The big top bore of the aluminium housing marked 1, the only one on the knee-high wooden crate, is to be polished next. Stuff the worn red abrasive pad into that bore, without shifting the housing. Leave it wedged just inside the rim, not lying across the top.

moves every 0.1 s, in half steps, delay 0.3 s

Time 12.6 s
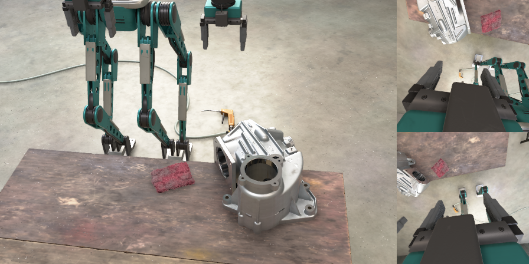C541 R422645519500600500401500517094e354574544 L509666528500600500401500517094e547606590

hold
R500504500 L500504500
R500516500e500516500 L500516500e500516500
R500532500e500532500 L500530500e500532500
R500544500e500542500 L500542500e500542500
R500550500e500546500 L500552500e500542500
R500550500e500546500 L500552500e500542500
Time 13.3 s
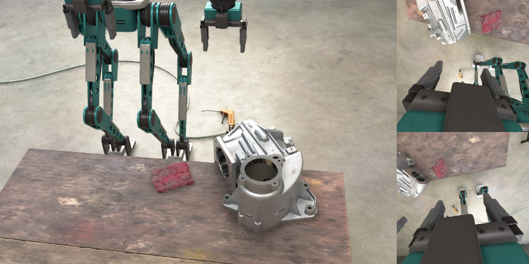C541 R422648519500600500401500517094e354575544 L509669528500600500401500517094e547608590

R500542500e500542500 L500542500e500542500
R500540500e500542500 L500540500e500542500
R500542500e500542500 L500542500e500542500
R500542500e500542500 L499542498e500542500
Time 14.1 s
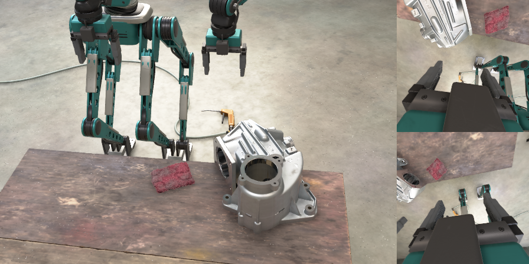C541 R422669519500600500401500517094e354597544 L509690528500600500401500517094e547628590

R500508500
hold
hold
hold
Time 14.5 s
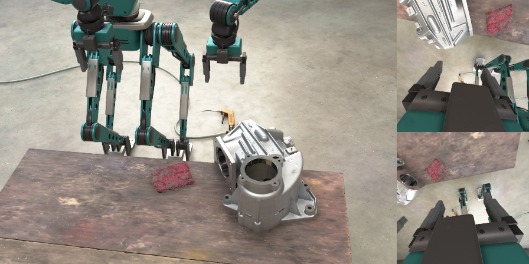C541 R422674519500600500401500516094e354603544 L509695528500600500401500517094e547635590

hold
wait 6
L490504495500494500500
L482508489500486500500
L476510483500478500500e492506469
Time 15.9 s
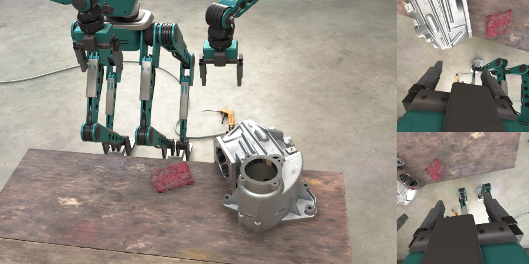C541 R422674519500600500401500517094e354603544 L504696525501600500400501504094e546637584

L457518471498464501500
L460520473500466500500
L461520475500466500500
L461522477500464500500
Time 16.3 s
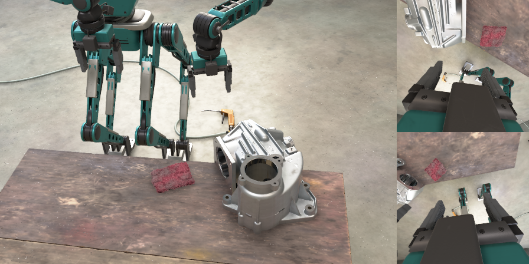C541 R422674519500600500401500517094e354603544 L495700519501600500402501478094e538652577

L463524476500464500500
L466526477500464500500
L466528477498464501500
L466530479498466501500
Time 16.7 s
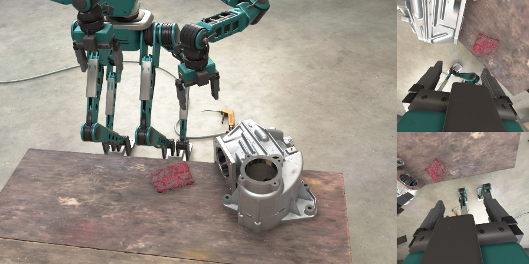C541 R422674519500600500401500517094e354603544 L487705514501600501412501452094e529661571

L471530480500466500500
L473530481500464500500
L474534483500464500500
L474536483498464501500
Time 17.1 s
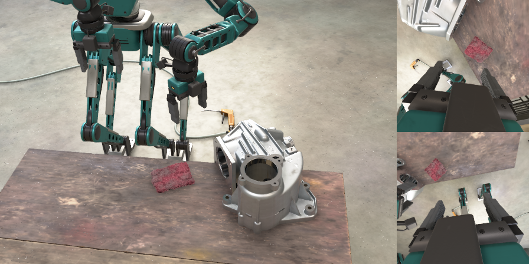C541 R422674519500600500401500517094e354603544 L480711509501600500428501431094e520668568

L474536483498464501500
L477538486500466500500
L479538486500466500500
L481540487498464501500
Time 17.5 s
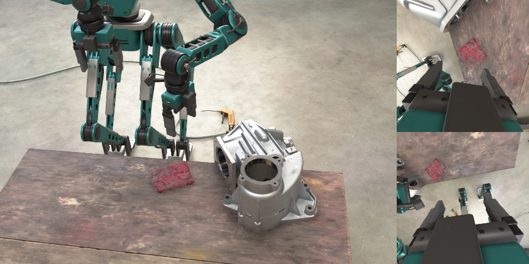C541 R422674519500600500401500517094e354603544 L474719505500600500450500413094e512673566

L484542488498464501500
L484544488500466500500
L484546490500466500500
L484546490500464500500
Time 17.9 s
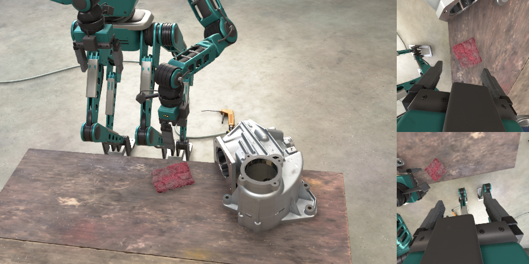C541 R422674519500600500401500517094e354603544 L469728502500600500475500403094e504677566

L487550493500464500500
L489550493500466500500
L490550495500466500500
L491542492498470501500
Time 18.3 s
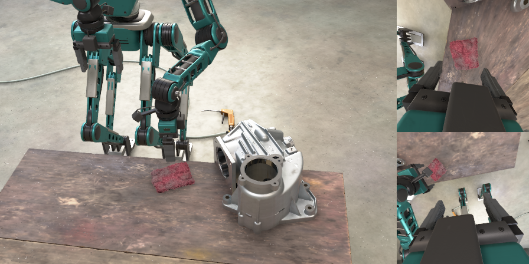C541 R422674519500600500401500517094e354603544 L466738500500600501502501400094e497681566

L494532495498478501500
L495518497500486500500
L497506499
hold
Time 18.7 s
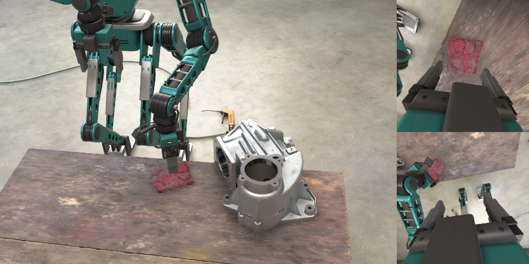C541 R422674519500600500401500517094e354603544 L464748498500600500526500403094e491682566

hold
L500510500
L502522499
L501538497500498500500
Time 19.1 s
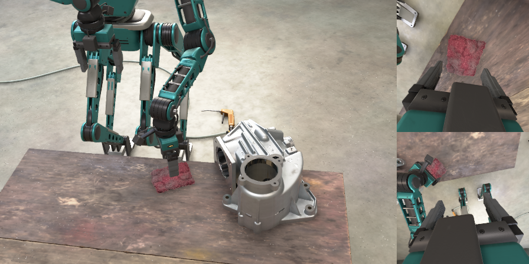C541 R422674519500600500401500517094e354603544 L464750498500600500530500405094e490683565

L501550496
L499548498
L499538498
L500530500
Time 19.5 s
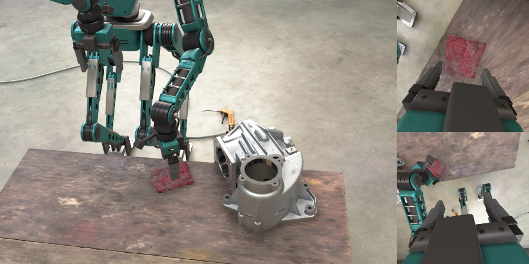C541 R422674519500600500401500517094e354603544 L464756498500600501531501405094e487682564

L498522501498500501460
L500512500498500501460
L502506499499500498490
L502504499499500498490
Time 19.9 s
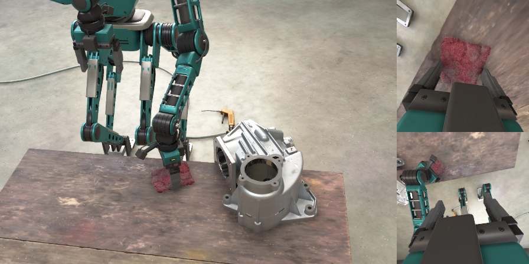C541 R422674519500600500401500517094e354603544 L464764497500600500531501405094e484682563

L502504499500500500490
L502502499498500501490
L502500499497500499490
L503500497497500499490
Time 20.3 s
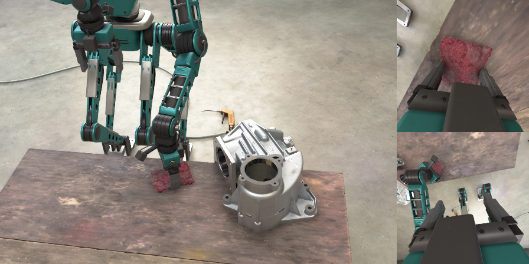C541 R422674519500600500401500517094e354603544 L464765497500600501531501405085e484682562

L501498497500500500490
L501496497500498500490
L502498499497498499490
L502498499497500499490
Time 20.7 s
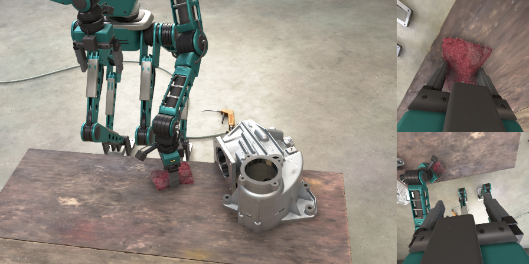C541 R422674519500600500401500517094e354603544 L464764497500600500531500405066e484682562

L500498500500502500490
L500498500500500500490
L500500500500500500490
L500500500500500500490e507496496
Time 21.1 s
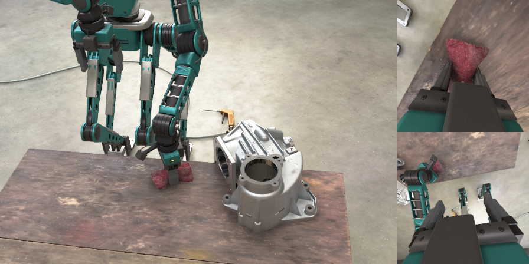C541 R422674519500600500401500517094e354603544 L464764497500600500531500405046e484682563

L500500500500500500490
L500500500500500500490
L500500500500500500490
L500500500500500500490
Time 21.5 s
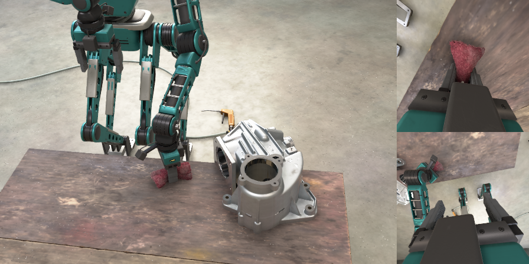C541 R422674519500600500401500517094e354603544 L464764497500600500531500405027e485682562

L500494500500502500491
L502482499500506500495
L505462496499512498500
L509440495499518496500
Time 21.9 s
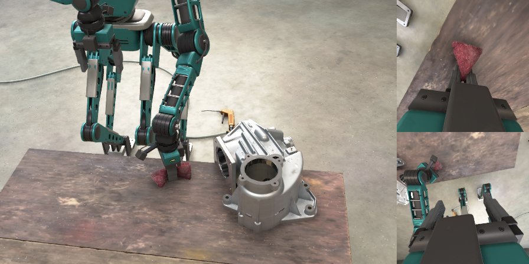C541 R422674519500600500401500517094e354603544 L464764497500600500531500405013e485682562

L511418494499524496500
L513404494499530496500
L516398491496534495500
L521400487498536494500
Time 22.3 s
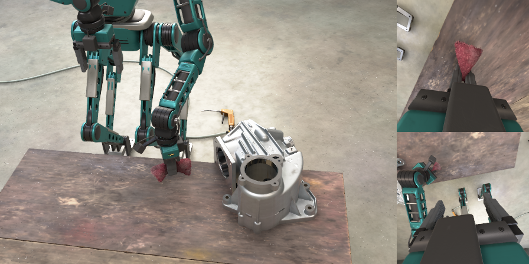C541 R422674519500600500401500517094e354603544 L465753497502600499520499402011e491681564

L528406483498536494500e541470479
L533414479498536494500
L538426475498536494500
L544436474498536494500
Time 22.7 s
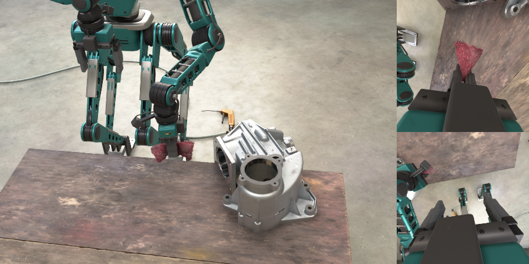C541 R422674519500600500401500517094e354603544 L468734495505600496498496400011e498679563

L551444469498536494500
L554452466496536495500
L560464464496536495500
L563472461496536495500
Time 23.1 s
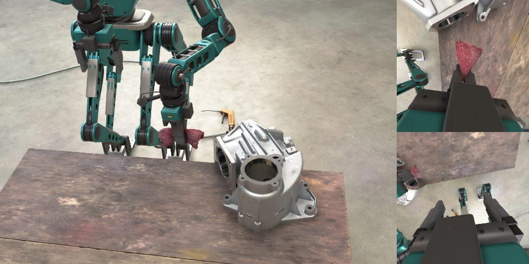C541 R422674519500600500401500517094e354603544 L478715489508599492467496406011e508670557

L566478458498536494500
L572484456498536492500
L576492455496536495500
L577498453496536495500
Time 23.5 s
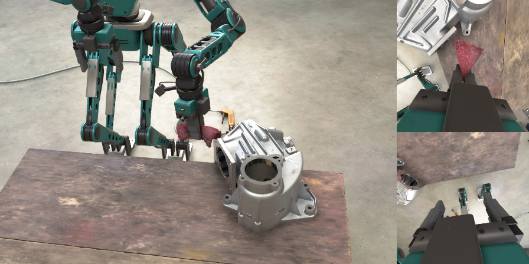C541 R422674519500600500401500517094e354603544 L492708481509599488442495418011e515662554

L581500451496536493500
L581502451496536493500
L577504453496536495500
L570504457496532495500
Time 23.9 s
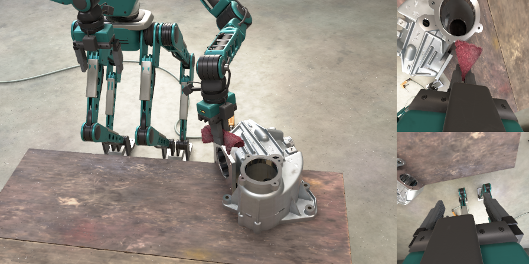C541 R422674519500600500401500517094e354603544 L509706471510598484422497437011e517656551

L554502466496526495500
L535502477499518496500
L517502486
hold
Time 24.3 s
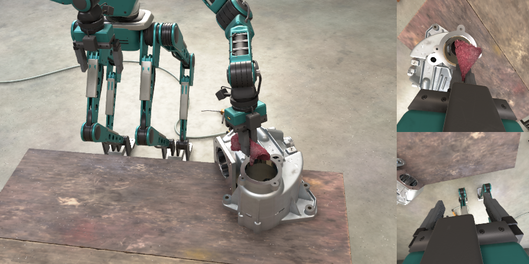C541 R422674519500600500401500517094e354603544 L525707461509597479409499458011e516650546

hold
hold
hold
L502510499
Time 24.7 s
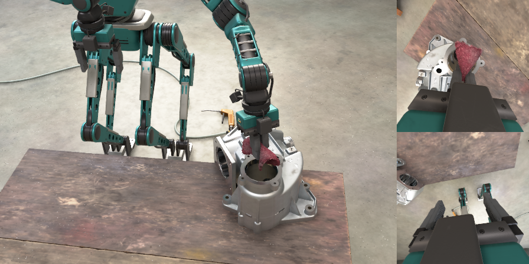C541 R422674519500600500401500517094e354603544 L529707459509597478407500463011e514649543

L501520497
L500528494
L502532493
L503532495
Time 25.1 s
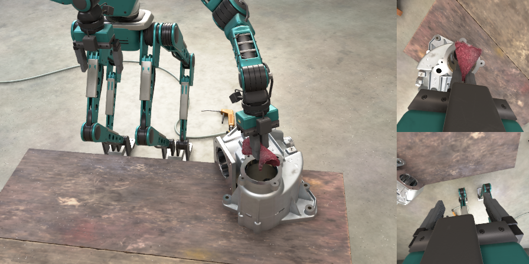C541 R422674519500600500401500517094e354603544 L529708459509597479407500463011e513649543

L503524495500502500540
L501512497500502500540
L500504500500500500540
L503500501499500498540
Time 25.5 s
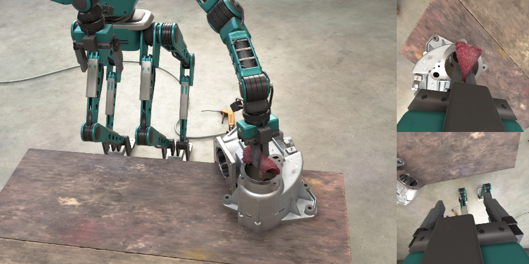C541 R422674519500600500401500517094e354603544 L529715458508597479407500463011e509648540

L502500499499500498540
L500500500500500500540
L498500501498500501540
L500500500498500501535
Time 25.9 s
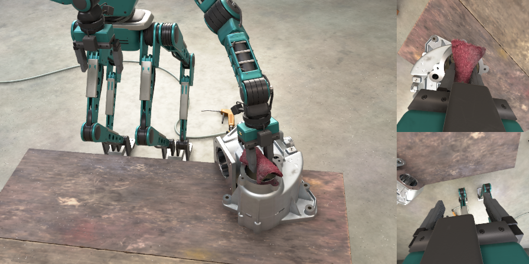C541 R422674519500600500401500517094e354603544 L530716457509597478407501464045e508648540

hold
hold
hold
hold
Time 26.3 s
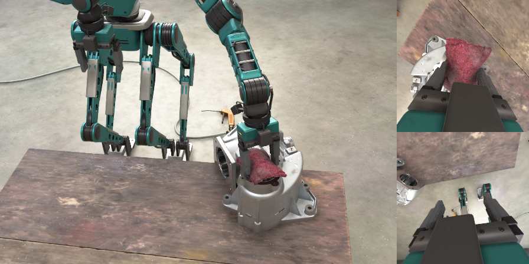C541 R422674519500600500401500517094e354603544 L530716457509597478407500464081e509649540

L500498500
L501490496497500499500
L504480492493500498500
L504476492491500497500
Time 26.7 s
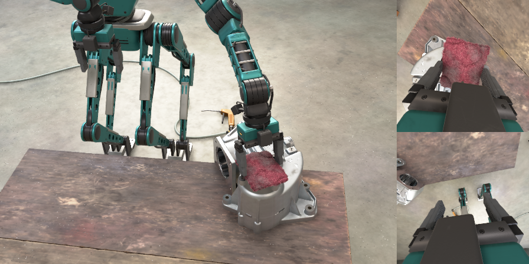C541 R422674519500600500401500517094e354603544 L529716457508597478407500464094e509649540

L502478493491500497500
L501486496
hold
hold
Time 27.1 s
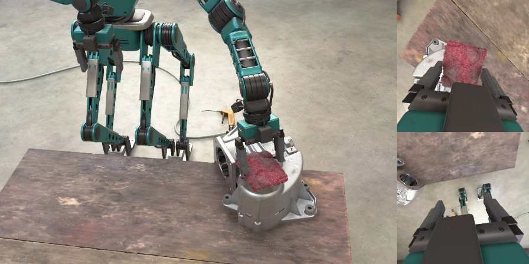C541 R422674519500600500401500517094e354603544 L530712456511596473407500464094e513650543

hold
L500500500500500500460
L500500500500500500460
L500500500500500500460
L500500500500500500460
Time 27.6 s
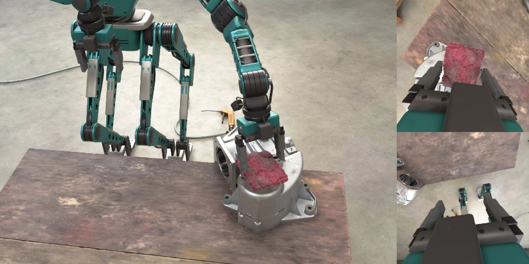C541 R422674519500600500401500517094e354603544 L530711456511595471407500464094e513650544

L500500500500500500460
L500500500500500500460
L500500500500500500460
L500500500500500500460
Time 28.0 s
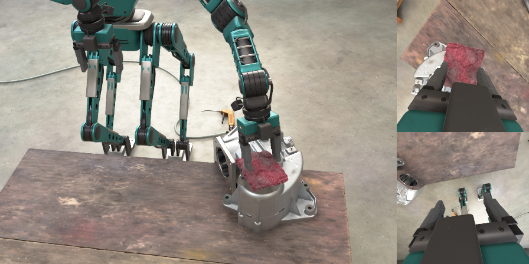C541 R422674519500600500401500517094e354603544 L530711456511595471407500464062e513650544

L500500500500500500461
hold
hold
hold
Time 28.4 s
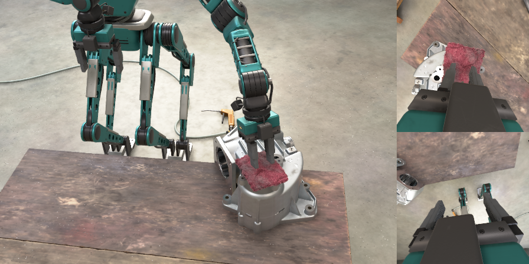C541 R422674519500600500401500517094e354603544 L530711456511595471407500464026e513650544

hold
hold
L501506497497500499500
L503514495
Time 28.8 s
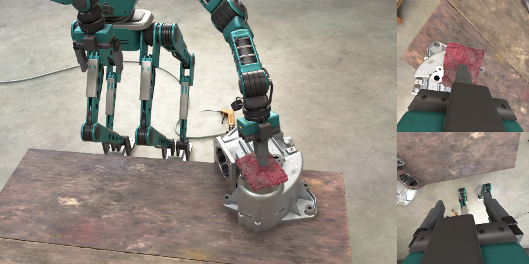C541 R422674519500600500401500517094e354603544 L530711456511595471407500464000e513650544

L502522493497500499500
L504526492497500499500
L503528495497500499500
L501526497
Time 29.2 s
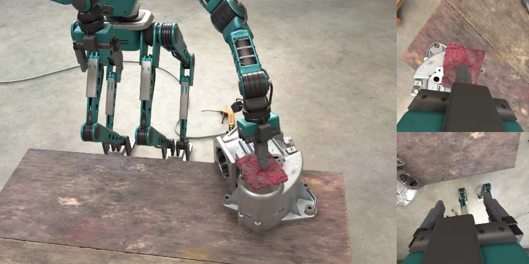C541 R422674519500600500401500517094e354603544 L530713455511595470407500464000e512651543

L500526500
L499526503
L499528503
L497528505498500501500
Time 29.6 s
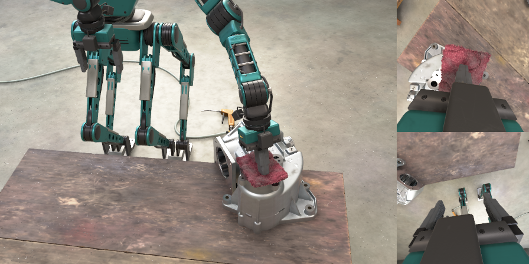C541 R422674519500600500401500517094e354603544 L531718454512594469407500464000e509651541

L497526505
L500526506499498498500
L495524506
L497522505498500501500
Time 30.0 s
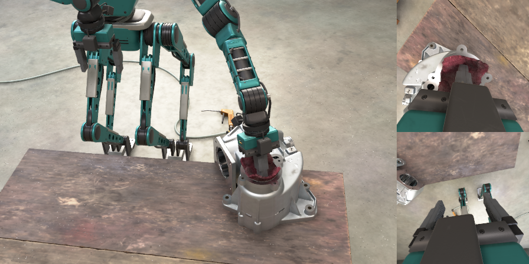C541 R422674519500600500401500517094e354603544 L530724455512594468407500464000e507653541

L499516503
L498508501500500500500
hold
hold
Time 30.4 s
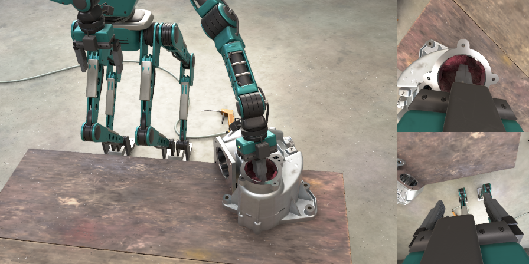C541 R422674519500600500401500517094e354603544 L530729456512594467407500464000e506654541

hold
L499488503
L498476507503500501500
L497462511
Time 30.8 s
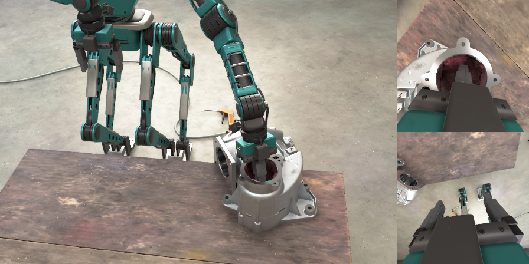C541 R422674519500600500401500517094e354603544 L530729456513594467407500464000e505654541

L496448514504500501540e543496524
L495438518507500502540
L492436521508500504540
L489434531508500504540
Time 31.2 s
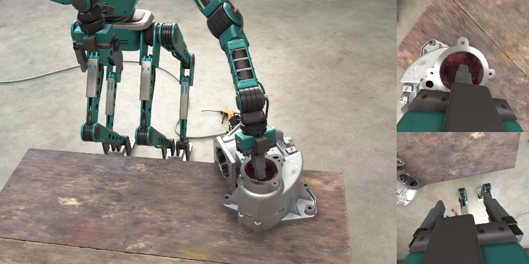C541 R422674519500600500401500517094e354603544 L529721458512594469407500464000e513655546

L487432538508500504540
L484428543509500503540
L483428545509500503540
L485432545509500503540
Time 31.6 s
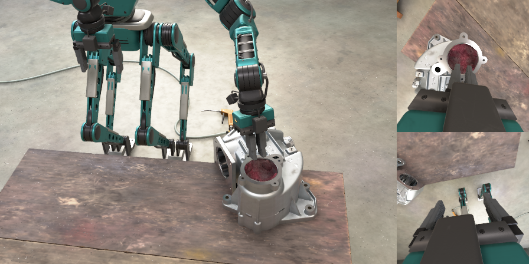C541 R422674519500600500401500517094e354603544 L527706464510596474407500464025e522652552

L485440540509500503540
L488456529508500504540
L493472517505500503534
L498488507
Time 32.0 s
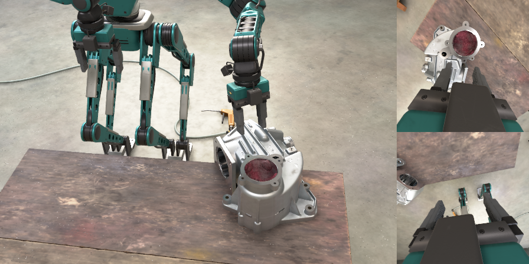C541 R422674519500600500401500517094e354603544 L523691474508598481407501464061e528648557

hold
L500500500
hold
hold
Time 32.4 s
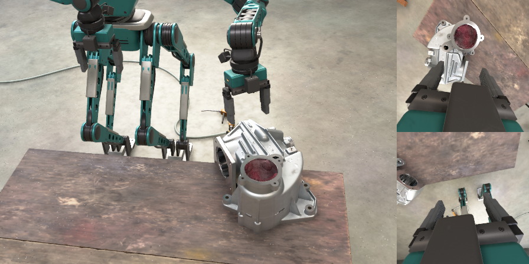C541 R422674519500600500401500517094e354603544 L522688476507598483407500464094e529647557

hold
hold
hold
hold
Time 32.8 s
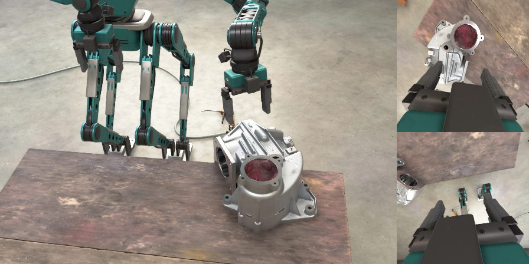C541 R422674519500600500401500517094e354603544 L522688476507598483407500464094e529647557

hold
hold
hold
hold
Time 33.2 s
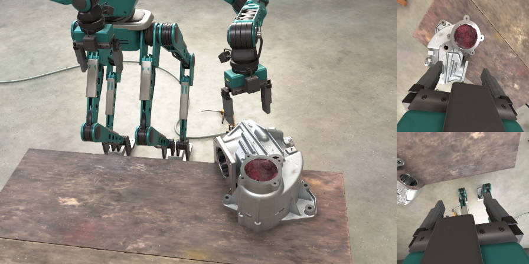C541 R422674519500600500401500517094e354603544 L522688476507598483407500464094e529647557

done
